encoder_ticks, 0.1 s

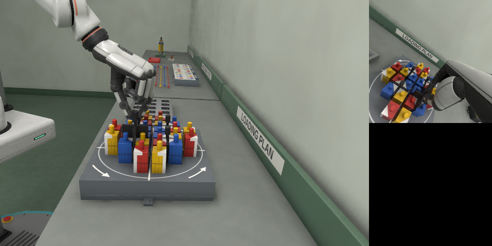R joints -1 -6 123 24 34 -55, 571 91 199, 4 3 -100, 91 41 5, 3, tips 22 49 176, 23 81 178, 9 64 89, -15 60 80, -31 60 72. Torso joints 461. Camera 907 -492 443, -29 88 -37, 94 34 7
2034,1985,3446,2318,2432,1417,3,22,49,176,23,81,178,9,64,89,-15,60,80,-31,60,72,461

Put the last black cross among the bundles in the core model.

2033,1989,3453,2330,2421,1409,0,22,60,173,25,70,174,9,64,89,-15,61,79,-30,59,72,461
